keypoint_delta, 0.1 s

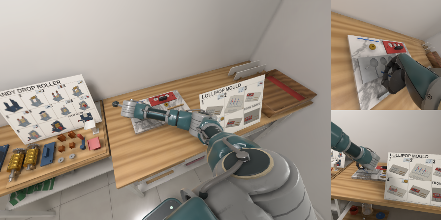R -131 646 468, 1 100 -1, 38 0 92, 0, tips 18 38 106, 19 53 108, 7 45 65, -10 41 58, -22 41 52. Base. Head -34 51. Camera 700, 0 78 63, 100 0 0

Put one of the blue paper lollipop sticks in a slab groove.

R505500520495500505506499498t501503498i500496498m500500500r500500500l500500500 B500500500
